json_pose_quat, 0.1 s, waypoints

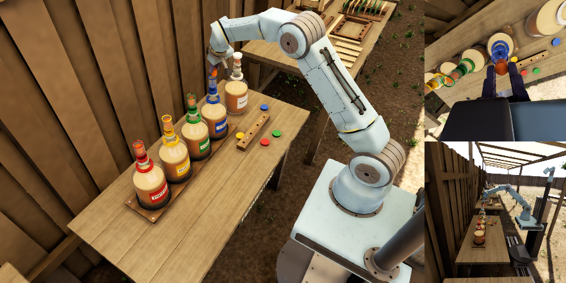R 722 -159 385, 33 -8 -94, -25 -97 0, 21. Base. Camera 146 667 1050, 39 -55 -74, -83 -56 -3
{"arm": {"position": [0.722, -0.159, 0.385], "rotation": [0.022, 0.978, -0.123, 0.169], "gripper": 0.021}, "base": [0.000, 0.000, 0.000]}

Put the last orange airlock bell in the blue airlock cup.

{"arm": {"position": [0.731, -0.159, 0.380], "rotation": [0.022, 0.976, -0.130, 0.171], "gripper": 0.016}}
